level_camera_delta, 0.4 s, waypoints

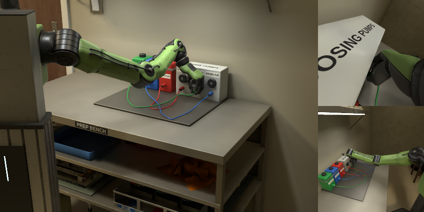R 165 598 1805, 0 99 13, 86 7 -51, 8, tips 13 34 124, 25 58 125, 7 55 125, -10 40 61. Base. Camera 654, 0 35 94, 100 0 0

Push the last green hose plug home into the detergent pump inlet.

R503497511503499503492t509546472i494474488m498476486r500501497
